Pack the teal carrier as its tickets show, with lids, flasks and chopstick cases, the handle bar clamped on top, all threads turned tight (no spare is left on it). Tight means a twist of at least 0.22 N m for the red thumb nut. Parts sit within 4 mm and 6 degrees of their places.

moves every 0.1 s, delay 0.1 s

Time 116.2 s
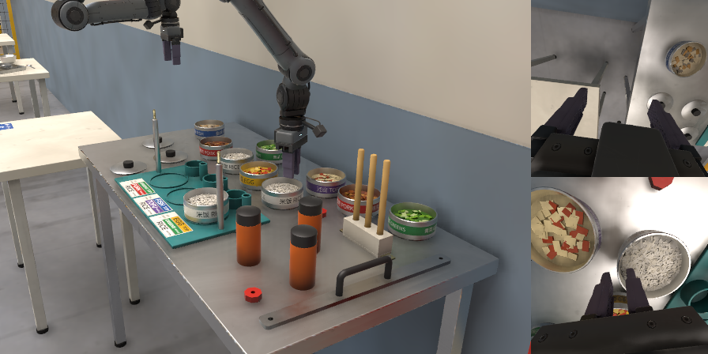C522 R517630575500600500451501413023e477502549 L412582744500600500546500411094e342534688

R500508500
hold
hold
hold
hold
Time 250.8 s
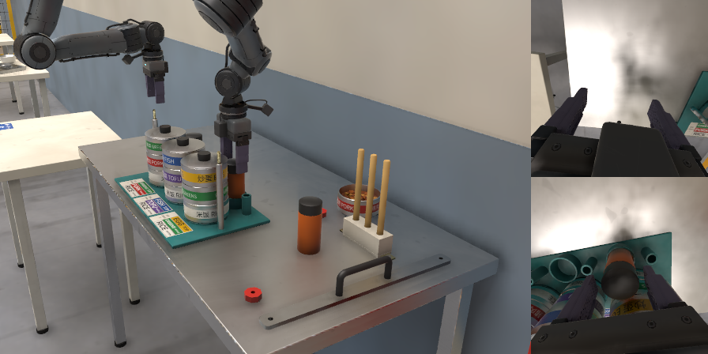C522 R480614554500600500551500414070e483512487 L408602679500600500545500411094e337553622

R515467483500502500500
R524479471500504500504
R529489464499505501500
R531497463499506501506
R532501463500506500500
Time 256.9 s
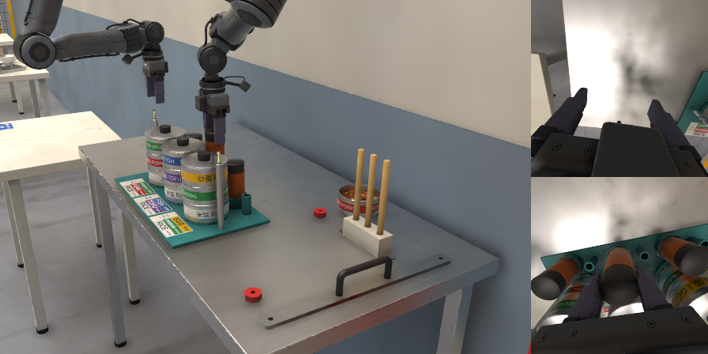C522 R465608582500600499550499414051e497512520 L407602679500600500545500411094e337553622

hold
R500500500
hold
hold
R500502499
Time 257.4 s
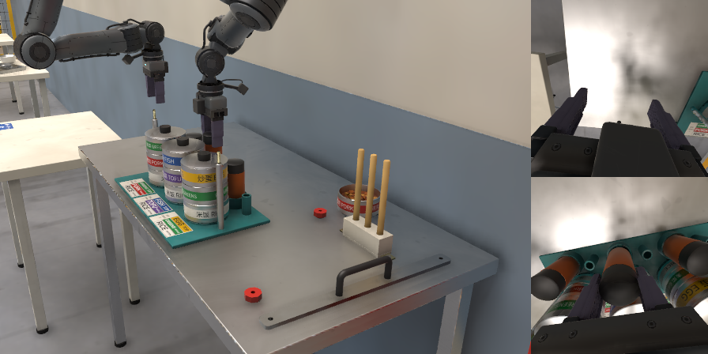C522 R464609582500600499550500414051e496514521 L408602679500600500545500411094e337553622

R500507499
R500511500501500500500
R500514500
R500514500
R500513500
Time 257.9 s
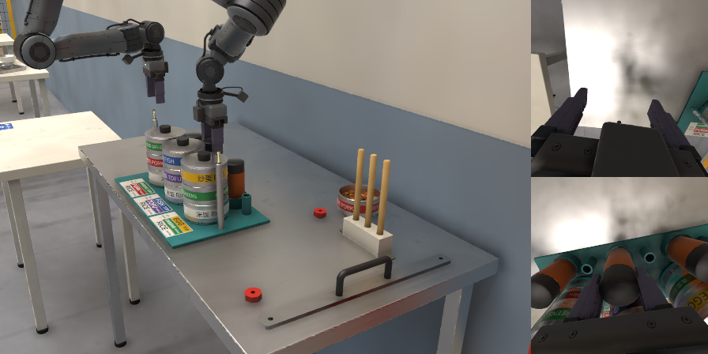C522 R464615582500600500550500414051e495516520 L408602678500600500545500411094e337553622

R501509500
R500506500
hold
R500500500
hold
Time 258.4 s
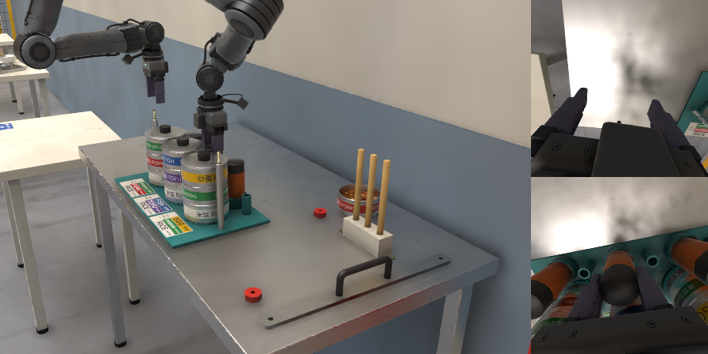C522 R464619582500600500551500414051e493518521 L408602679500600500545500411094e337553622

hold
R500501500500500500519
hold
hold
hold
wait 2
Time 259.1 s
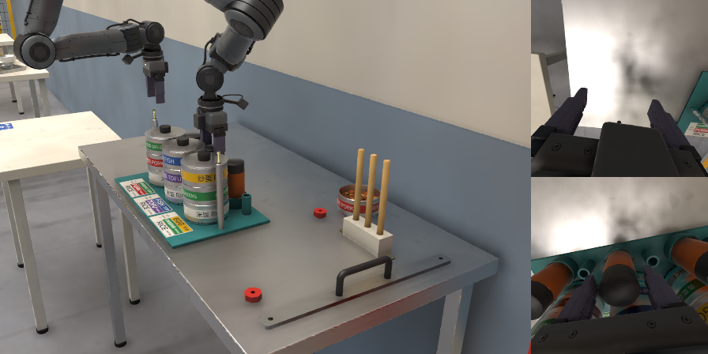C522 R464619582500600500551500414070e493518521 L408602678500600500545500411094e337553622

R500494500
R500484500
R503471498
R506460496500502500500e511478496
R515460489500505500500e512470487
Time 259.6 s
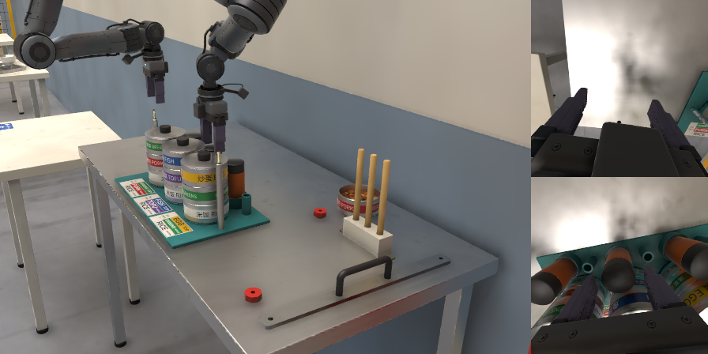C522 R465609581500600500550500413070e495515519 L408602679500600500545500411094e337553622

R527470479499509500500e506472473
R535480471499511500490e499475461
R538486468500512500500e494477458
R540488469500513500480
R540489469500513500500
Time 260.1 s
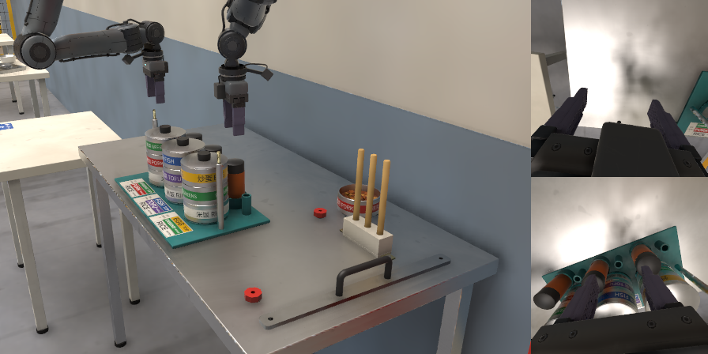C522 R482595568500600500533500405057e497500503 L408602678500600500545500411094e337553622

R540489468500513500489
R541489468500513500500
R541489468500513500492
R540489469500513500500
R540489469500513500500
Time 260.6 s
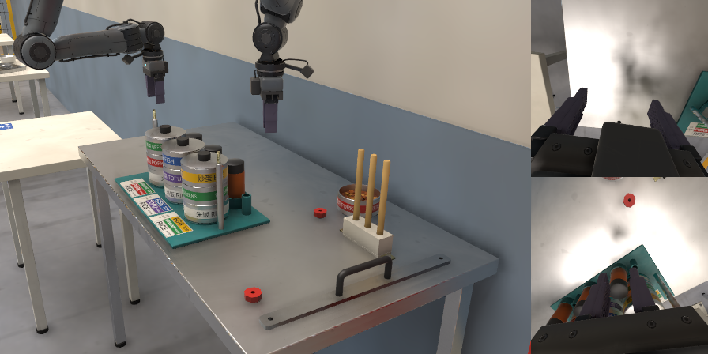C522 R507589548500600500505500400031e489490484 L408602678500600500545500411094e337553622

R540490469500513500500
R540489468500513500500
R540489468499513500500
R540489468499513499500
R540489469500513499500e500492499
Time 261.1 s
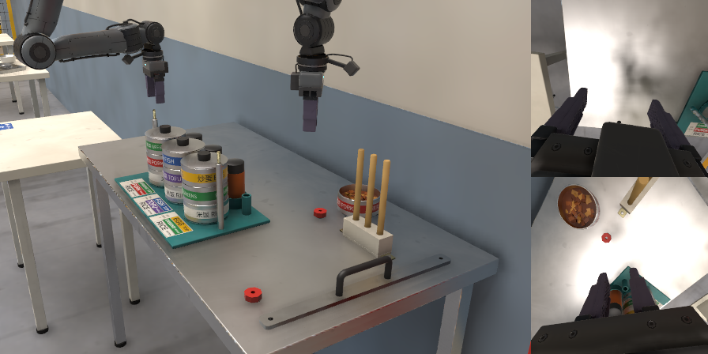C522 R527583532500600500482500402031e486487479 L408602678500600500545500411094e337553622

R540492468500513500500
R541497469500513500500
R538504470500512500500
R534513473499511499500
R528516478499509499500
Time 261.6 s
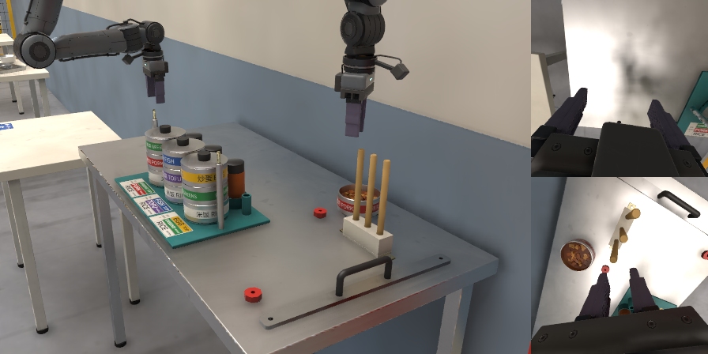C522 R551583514500600500457500410031e490486484 L408602678500600500545500411094e337553622

R519514485500506500500
R511509491500504500500
hold
hold
hold
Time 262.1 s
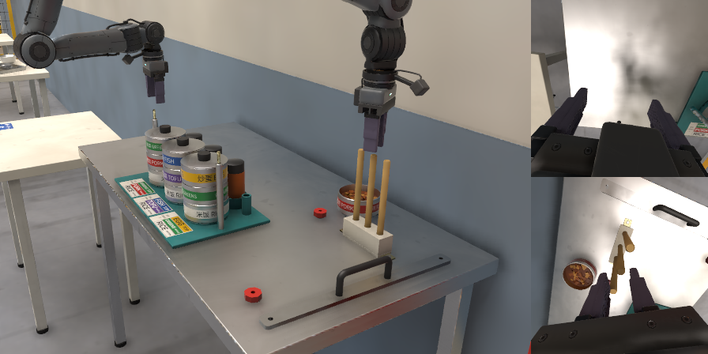C522 R556587509500600500451500413031e492489489 L408602679500600500545500411094e337553622

hold
R501500498
R502501496499500499500
R502506497
R501513499500500500500
R500520500
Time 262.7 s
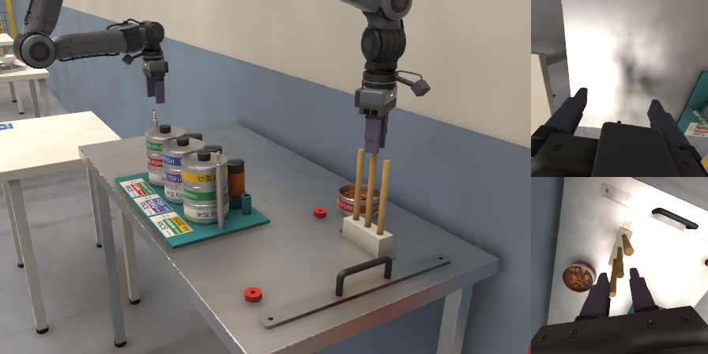C522 R557589508501600499451500413031e493490490 L408602678500600500545500411094e337553622

R499525500
R499526500
R500524500500500500469
R501518500
R500511499
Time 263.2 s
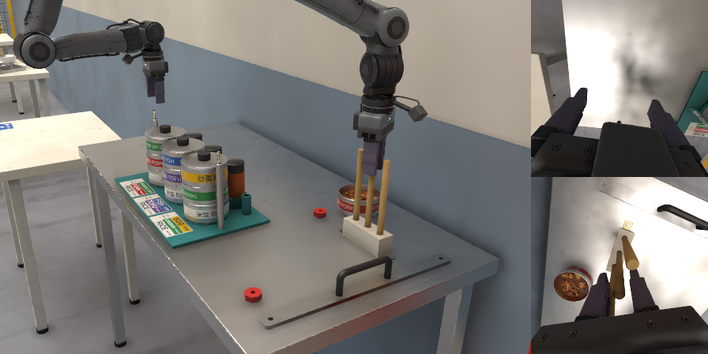C522 R557601508500600500451500413031e494496494 L408602678500600500545500411094e337553622

R500505500
hold
R500501500
hold
hold
R500489500
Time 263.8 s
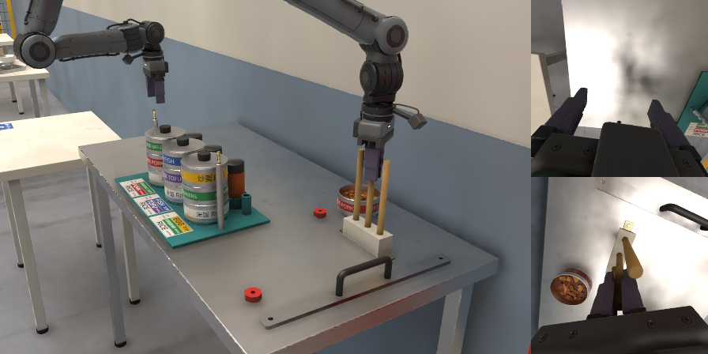C522 R557604508500600500451500413013e494497496 L408602678500600500545500411094e337553622

R500476500
R500462499
R497453500
R487453500e489474474
R474461500
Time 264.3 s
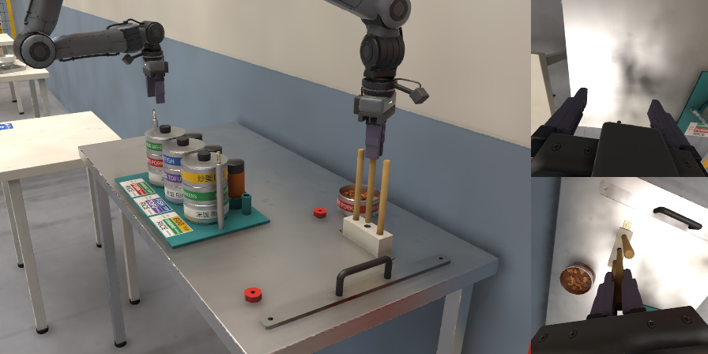C522 R556588508501600500451500413013e492490488 L408602679500600500545500411094e337553622

R459478502
R449493506
R446501510
R447502513
R449502517
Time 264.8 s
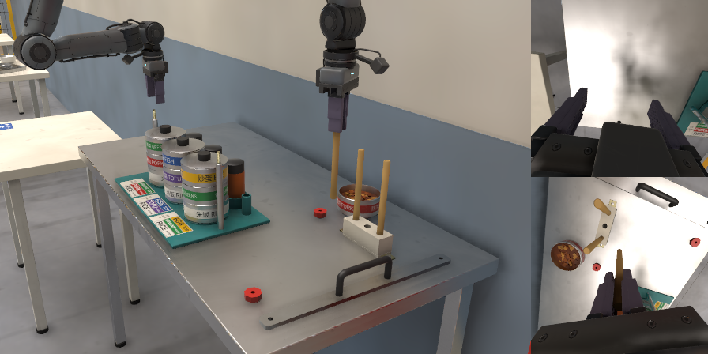C522 R534577510501600499451500413013e478482471 L408602678500600500545500411094e337554622

R450502521
R452502526
R454502529
R457503533
R460505535
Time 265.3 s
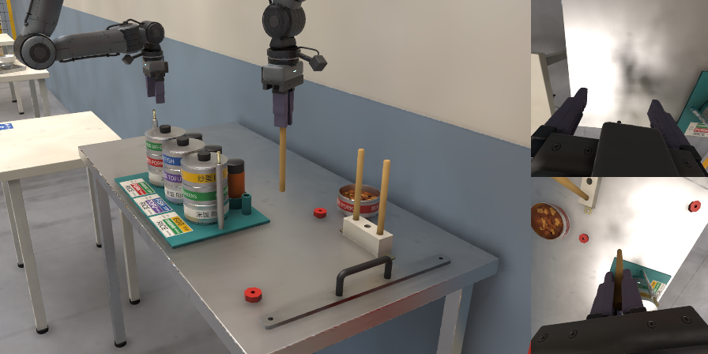C522 R506578523501600499451500413013e472481465 L408602678500600500545500411094e337554622

R465513534
R471520530e520512519
R481520522
R490515513
R495508506
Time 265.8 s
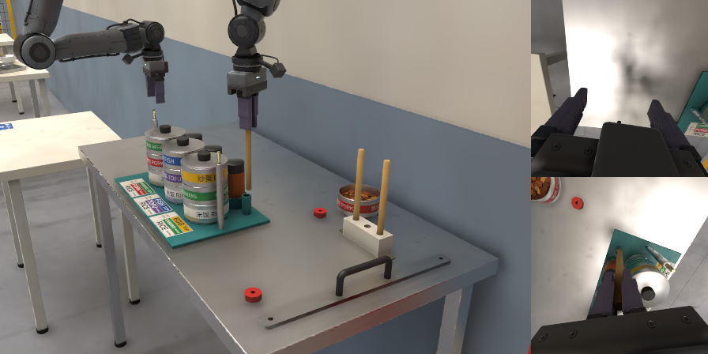C522 R489586540500600499451500413013e481487474 L408602679500600500545500411094e337553622

hold
hold
hold
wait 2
R501504500501500500500
R502508500
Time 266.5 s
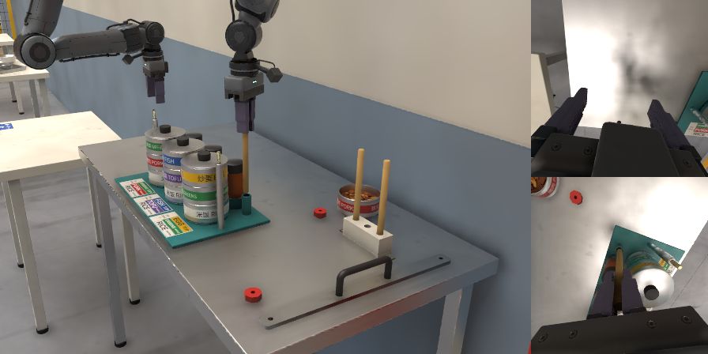C522 R488588541500600500451500413013e482488475 L408602679500600500545500411094e337553622

R501513499
R500516500
R500518501
R500519500
R500517500
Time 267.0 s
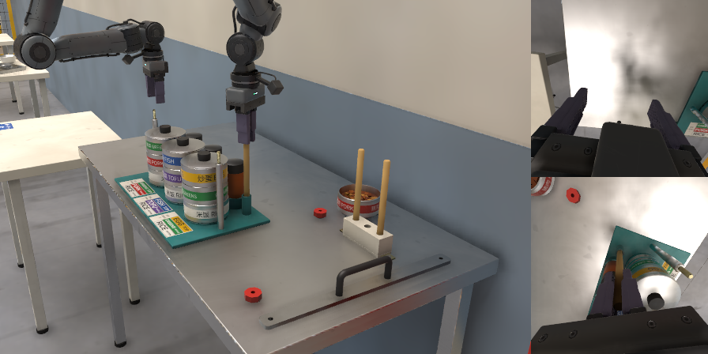C522 R488596541500600500451500413013e482492476 L408602678500600500545500411094e337553622

R500514500
R500510500
R500506500
hold
R500501500
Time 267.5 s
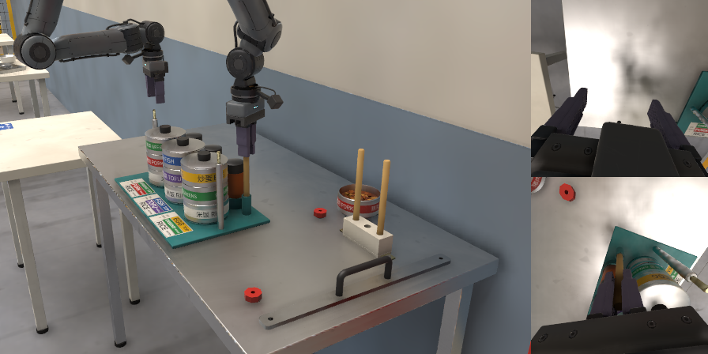C522 R488602541500600500451500413013e483494478 L408602678500600500545500411094e337553622

hold
hold
R500492500
R500482500
R501474500
R500471500
